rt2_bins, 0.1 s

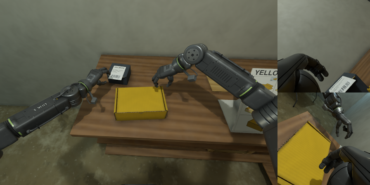R 546 -110 970, 9 -3 -100, 12 99 -2, 36, tips 13 15 104, 20 63 105, 5 63 105, -8 34 56, -18 33 50. L 618 166 946, 62 -34 -71, -62 34 -71, 34, tips 13 -16 104, 20 -63 105, 5 -62 105, -8 -34 55, -18 -33 50. Base. Head 0 50. Camera 131 1 1419, 64 0 -77, 0 -100 0

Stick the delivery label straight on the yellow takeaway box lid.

0 128 128 128 128 128 128 143 128 128 128 128 128 128 128 128 128 128 128 128 128 128 128 133 127 120 124 121 130 149 128 128 128 128 128 128 128 128 128 128 128 128 128 128 128 128 128 128 128 128
